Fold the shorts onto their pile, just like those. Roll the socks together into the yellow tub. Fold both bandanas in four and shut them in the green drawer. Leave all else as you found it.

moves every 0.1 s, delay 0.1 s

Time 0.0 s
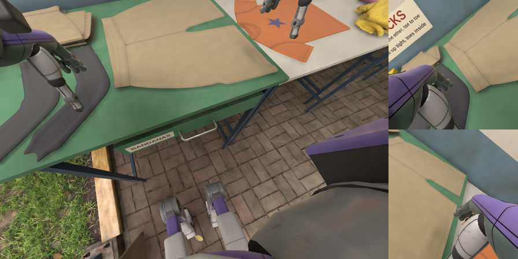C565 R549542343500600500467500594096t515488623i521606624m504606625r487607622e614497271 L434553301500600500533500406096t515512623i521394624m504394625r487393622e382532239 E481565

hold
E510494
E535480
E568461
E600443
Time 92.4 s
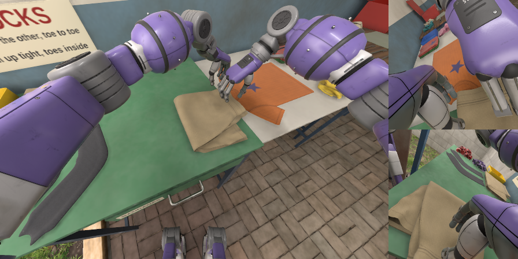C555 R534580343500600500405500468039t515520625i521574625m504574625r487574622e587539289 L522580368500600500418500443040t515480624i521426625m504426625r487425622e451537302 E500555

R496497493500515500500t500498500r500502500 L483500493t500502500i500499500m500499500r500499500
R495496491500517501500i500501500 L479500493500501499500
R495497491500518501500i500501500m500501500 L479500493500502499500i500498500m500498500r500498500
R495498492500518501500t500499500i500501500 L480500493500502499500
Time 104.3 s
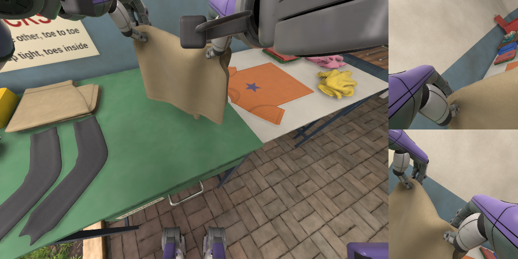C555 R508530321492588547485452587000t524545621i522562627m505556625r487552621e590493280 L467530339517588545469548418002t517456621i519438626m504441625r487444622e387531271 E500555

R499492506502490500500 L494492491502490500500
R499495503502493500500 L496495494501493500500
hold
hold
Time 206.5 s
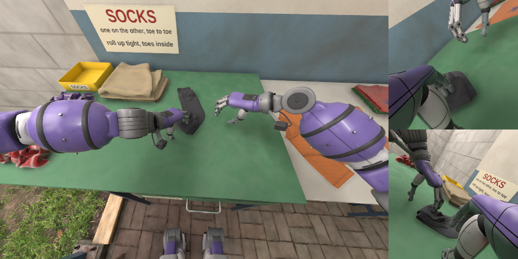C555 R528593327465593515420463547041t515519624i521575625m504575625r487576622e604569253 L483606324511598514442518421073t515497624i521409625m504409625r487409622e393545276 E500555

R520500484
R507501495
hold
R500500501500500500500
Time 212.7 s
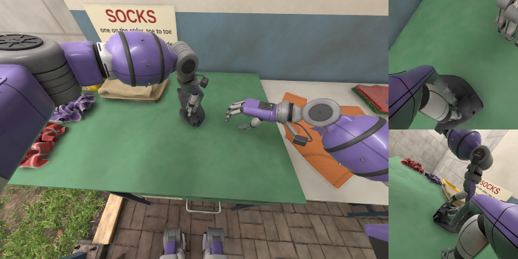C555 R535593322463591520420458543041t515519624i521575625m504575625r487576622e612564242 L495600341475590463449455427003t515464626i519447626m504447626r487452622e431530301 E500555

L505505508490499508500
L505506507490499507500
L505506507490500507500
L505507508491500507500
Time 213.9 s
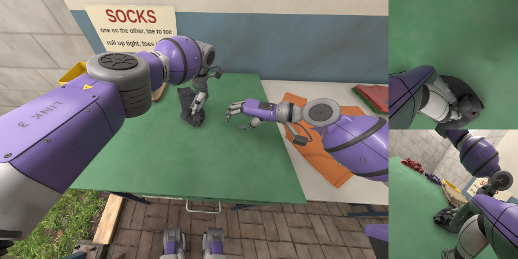C555 R535593322463591520420458543041t515519624i521575625m504575625r487576622e612564242 L498604345461571442460430441003t515464626i519447626m504447626r487452622e465537301 E500555

L501498502509500494500t501482494i501509497m500504498r500497500e464499505
L501498502511500492500t500497498i502497499m500496499r501494499
L501498502512500492500t500495498i502500499m500499499r500494500
L502498502512500492500t500501498i501494498m500495499r500492500
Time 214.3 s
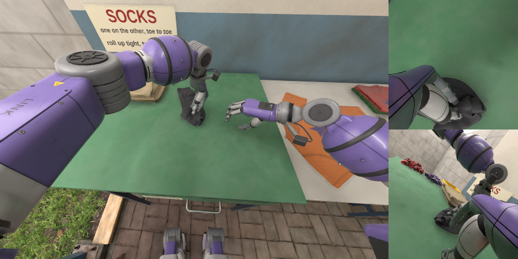C555 R535593322463591520420458543041t515519624i521575625m504575625r487576622e612564242 L499604346467581452454442433005t515465625i521445626m504444626r488448621e453537303 E500555

L501499501512500491500t500499499i500498499m500498500r500495500
L500500500511500491500t500505498i500492498m500492499r500492500
L500500500511500492500t500503499i500496500m500497500r500496500
L500500500511500492500t500508499i500494500m500494500r500493500
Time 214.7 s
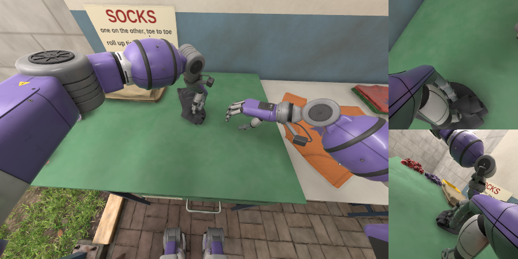C555 R535593322463591520420458543041t515519624i521575625m504575625r487576622e612564242 L500604347478592468448461424014t515467624i521438624m504438625r488439622e439536302 E500555

L499501499511500492500t500505501i500496501r500495500
L499502498511500492500t500505501i500496501m500495500r500494500
L499502498511500492500t500503501i500497501m500496500r500496500
L499500499509500494500t500503500i500497500m500496500r500496500
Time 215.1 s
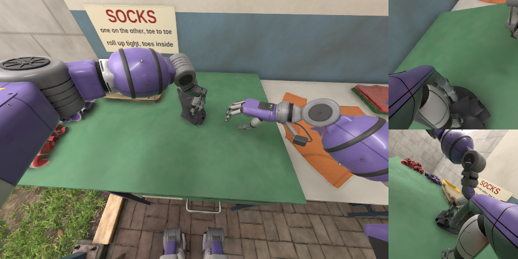C555 R535593322463591520420458543041t515519624i521575625m504575625r487576622e612564242 L500605348489598485445481419026t515473624i521433625m504433625r488433622e428538300 E500555

L499498499506500496500t500502500m500498500r500498500
L500495499505499496500t500504500i500496500m500497500r500497500
L499493499505499496500t500503500i500497500e491497497
L499492498505499497500t500505500i500496500m500496500r500496500
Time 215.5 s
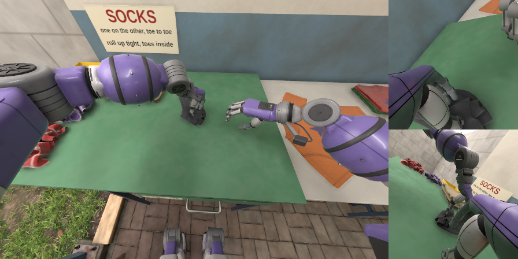C555 R535593322463591520420458543041t515519624i521575625m504575625r487576622e612564242 L500603348497600495445494417033t515477624i521429625m504429625r488429622e422539297 E500555

L499493499504499497500t500503500
L500496499502500498500
hold
hold
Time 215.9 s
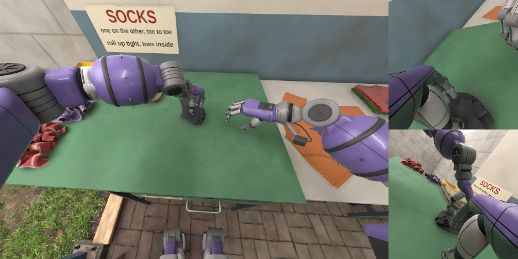C555 R535593322463591520420458543041t515519624i521575625m504575625r487576622e612564242 L500601347500600500445500416039t515480624i521426625m504426625r488426622e419539296 E500555

hold
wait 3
L498498497504500497500t500501500
L497497495508500495500i500499500m500499500r500499500
L496497494510500494500
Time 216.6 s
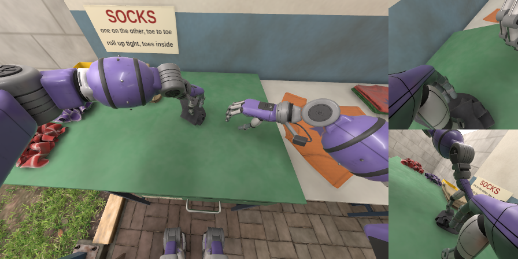C555 R535593322463591520420458543041t515519624i521575625m504575625r487576622e612564242 L499600347503600504445505417040t515480624i521426625m504426625r488426622e417539295 E500555

L496498494510500494500
L496501493509500494500
L496502494509500494500t500503500i500497500m500498500r500497500
L496502494
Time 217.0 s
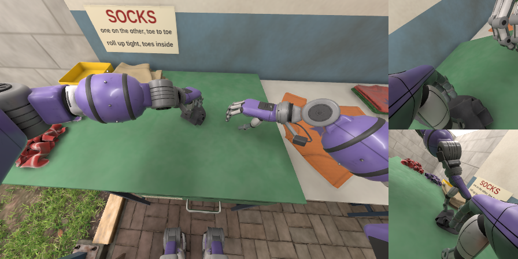C555 R535593322463591520420458543041t515519624i521575625m504575625r487576622e612564242 L498600345512598518446522419041t515481624i521425625m504425625r488425622e410544290 E500555

L496503493500500500500m500498500
L496503493497499501500t501504500i500497500m500497500r500497500
L496505493497499502500t501503500r500498500
L496505494497499502500t500505500i500496500m500495500r500496500
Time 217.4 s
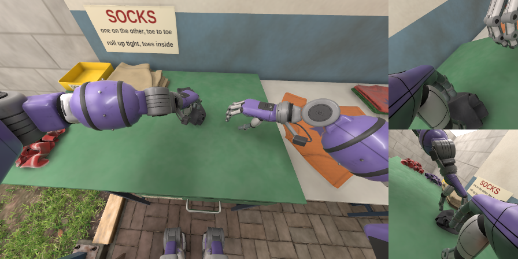C555 R535593322463591520420458543041t515519624i521575625m504575625r487576622e612564242 L496601342512597519447523418049t515485624i521421625m504421625r487421622e407547288 E500555

L497505494t500502500i500498500m500498500r500498500
L498506495t500503500i500497500m500497500r500497500
L498507496500499500500e499503499
L499508497501499499500t500502500m500498500r500498500e499504498
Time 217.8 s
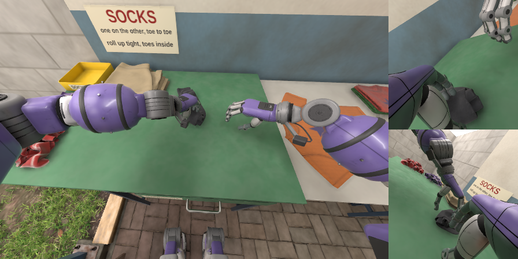C555 R535593322463591520420458543041t515519624i521575625m504575625r487576622e612564242 L495603339511598517448520417056t515489624i522418625m504418625r487417622e406547287 E500555

L499507498502499499500t500502500i499498500m500498500r500498500
L499507498502499499500
L500506498502499499500t500499500i499500500m501500500r500502500
L501503500503500498500t500493500i500504500m500502500r500506500
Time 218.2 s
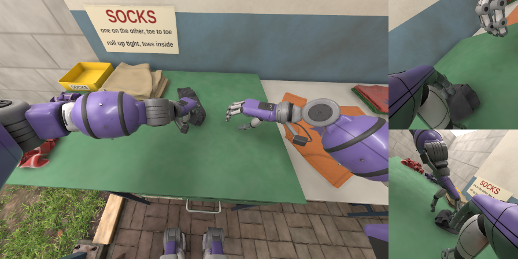C555 R535593322463591520420458543041t515519624i521575625m504575625r487576622e612564242 L495607338512597520449523417060t515490624i521416625m504416625r487415622e406550286 E500555

L501502502503500498500t500497500i500502500r500502500
L501502502503500498500t500497500i501505500m500505500r500503500
L502501502503500498500t500497500i500502500m500501500r500504500
L501501502503500498500t501489499i500506500m500503500
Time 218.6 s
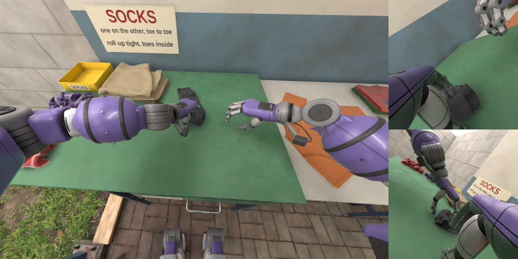C555 R535593322463591520420458543041t515519624i521575625m504575625r487576622e612564242 L495607339515596524450528418052t515486624i521420625m504419625r487420622e405552284 E500555

L501500503503500498500t500497500i500504500m500504500r500504500
L501500503503500498500t500497500i500505500m500505500r500505500
L502501502503500499500t499498501i500505500m500505500r500505500
L502500502503500499500i500505500m500505500r500505500
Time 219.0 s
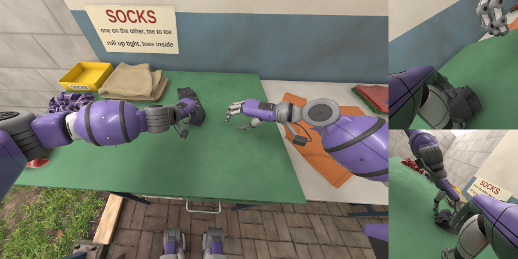C555 R535593322463591520420458543041t515519624i521575625m504575625r487576622e612564242 L496607341517594528451533419041t515480624i521425626m504424625r487426622e405555283 E500555

L502500503502500498500t500496500i500505500m500505500r500505500
L501500503502500498500t500495500i500506500m500505500r500505500
L501500502502500499500t500495500i500506500m500505500r500505500
L501499502502500499500t500495500i500506500m500505500r500505500
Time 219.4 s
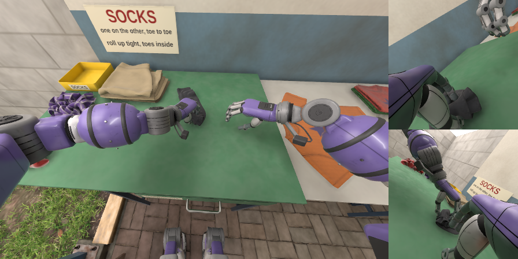C555 R535593322463591520420458543041t515519624i521575625m504575625r487576622e612564242 L497607342519593532452537421029t515475625i521432626m504430625r487432622e405557282 E500555

L502499503502500499500t500495500i500506500m500505500r500506500
L502499503503500498500t500495500i500505500m500505500
L502500502503500498500t500495500i500506500m500505500r500506500
L501500502502500499500t500494500m500505500
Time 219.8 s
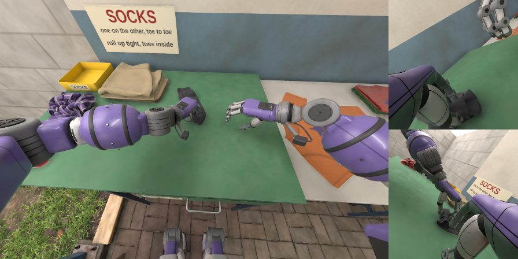C555 R535593322463591520420458543041t515519624i521575625m504575625r487576622e612564242 L498607343522591535453541422018t515470625i521438626m504436625r487438622e406558282 E500555

L501499503502500499500t500493500i500506500m500505500r500506500
L501499503502500499500t500493499i500508499m500506500r500506499
L501499502502500498500t500491499i500509499m500506500r500506499
L501500501502500499500t500496498i500509498m500507499r500506500
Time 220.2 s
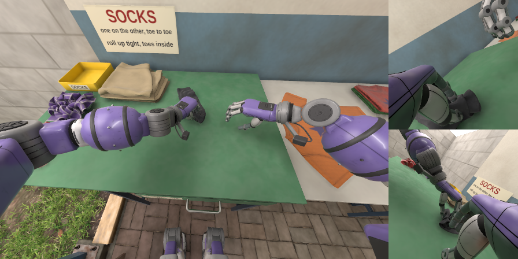C555 R535593322463591520420458543041t515519624i521575625m504575625r487576622e612564242 L498606344523590538453544423010t515467626i521443627m504441626r487445622e406559281 E500555

Lt500496499i500504499m500507499r500505500
Lm500508499r500506500
Lm500507499
L500500500t499491498i499505498m500504498
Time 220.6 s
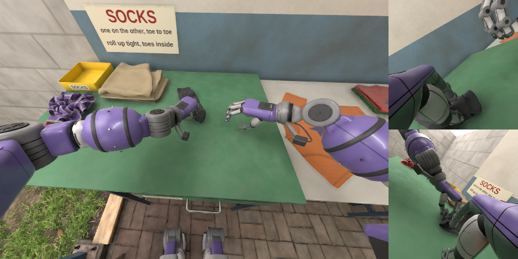C555 R535593322463591520420458543041t515519624i521575625m504575625r487576622e612564242 L498606344523589539454546424009t516470626i522445627m503447627r487451622e406560280 E500555

Lt500481495i499511497m501505497r501502499
Lt501473491i498515495m501508496
Lt502469488i498518493m501509495
Lm501510495
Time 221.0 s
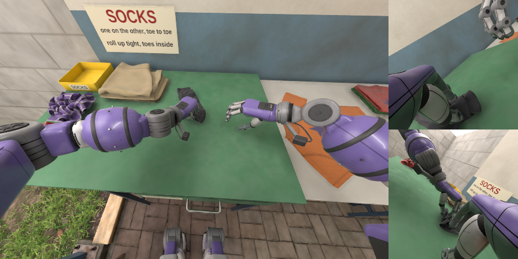C555 R535593322463591520420458543041t515519624i521575625m504575625r487576622e612564242 L498606344523589539454546424006t515468626i520447627m504447627r487452622e406560281 E500555

hold
hold
L500500489498498500500e498500499
L501500477497496500500e497502497
L502499474497496500500
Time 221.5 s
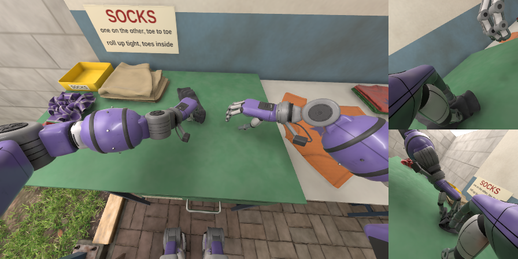C555 R535593322463591520420458543041t515519624i521575625m504575625r487576622e612564242 L498606341523590538455544422006t515468626i519446626m504448626r487452622e406560280 E500555

L502499477497496499500
L501499479496496499500
L501498483496496500500
L501498488496496500500
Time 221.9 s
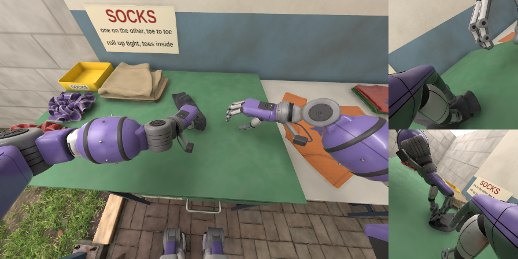C555 R535593322463591520420458543041t515519624i521575625m504575625r487576622e612564242 L499605331521591535460541418006t515468626i519447626m504448626r487452622e405562278 E500555

L501497492496496500500
L500496497492495498500
L500494501488494497500e503490509
L500493502486494496500
